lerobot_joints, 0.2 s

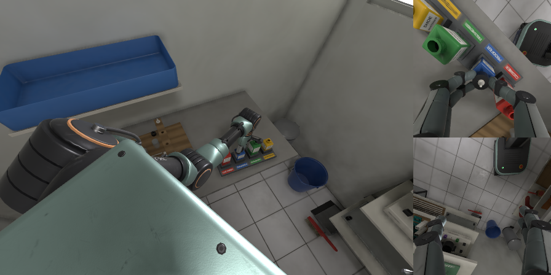R joints -6 77 124 76 -92 -57, 375 -404 368, 0 0 -100, 0 100 0, 126, tips 0 -75 146, 12 74 147, -12 74 147. L joints 27 -3 59 -3 -85 14, 569 207 122, 4 0 -100, -98 -21 -4, 20, tips 0 19 145, 12 -18 146, -12 -19 146. Torso joints 925. Base. Head 40 55. Camera 109 44 875, 44 37 -82, 64 -77 0
{"right_j1.pos": -6.3, "right_j2.pos": 77.4, "right_j3.pos": 123.9, "right_j4.pos": 76.1, "right_j5.pos": -91.7, "right_j6.pos": -57.1, "right_grip.pos": 100, "right_thumb_x.pos": 0.0, "right_thumb_y.pos": -74.9, "right_thumb_z.pos": 145.6, "right_index_x.pos": 11.5, "right_index_y.pos": 73.7, "right_index_z.pos": 146.7, "right_middle_x.pos": -11.5, "right_middle_y.pos": 73.7, "right_middle_z.pos": 146.7, "left_j1.pos": 27.5, "left_j2.pos": -3.4, "left_j3.pos": 59.5, "left_j4.pos": -3.3, "left_j5.pos": -84.7, "left_j6.pos": 13.6, "left_grip.pos": 16, "left_thumb_x.pos": 0.0, "left_thumb_y.pos": 18.7, "left_thumb_z.pos": 145.1, "left_index_x.pos": 11.5, "left_index_y.pos": -18.4, "left_index_z.pos": 146.4, "left_middle_x.pos": -11.5, "left_middle_y.pos": -18.8, "left_middle_z.pos": 146.4, "t1.pos": 924.6, "forward.pos": 0.0, "left.pos": 0.0, "turn_left.pos": 0.0, "pan.pos": 39.9, "tilt.pos": 55.1}

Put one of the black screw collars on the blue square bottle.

{"right_j1.pos": -6.1, "right_j2.pos": 77.1, "right_j3.pos": 123.9, "right_j4.pos": 75.9, "right_j5.pos": -92.0, "right_j6.pos": -57.1, "right_grip.pos": 100, "right_thumb_x.pos": 0.0, "right_thumb_y.pos": -74.9, "right_thumb_z.pos": 145.6, "right_index_x.pos": 11.5, "right_index_y.pos": 73.6, "right_index_z.pos": 146.8, "right_middle_x.pos": -11.5, "right_middle_y.pos": 73.6, "right_middle_z.pos": 146.8, "left_j1.pos": 27.1, "left_j2.pos": -3.3, "left_j3.pos": 58.9, "left_j4.pos": -3.2, "left_j5.pos": -83.2, "left_j6.pos": 13.6, "left_grip.pos": 4, "left_thumb_x.pos": 0.0, "left_thumb_y.pos": 3.2, "left_thumb_z.pos": 139.3, "left_index_x.pos": 11.5, "left_index_y.pos": -5.6, "left_index_z.pos": 142.3, "left_middle_x.pos": -11.5, "left_middle_y.pos": -6.8, "left_middle_z.pos": 142.4, "t1.pos": 924.6, "forward.pos": 0.1, "left.pos": 0.0, "turn_left.pos": 0.0, "pan.pos": 39.8, "tilt.pos": 55.1}
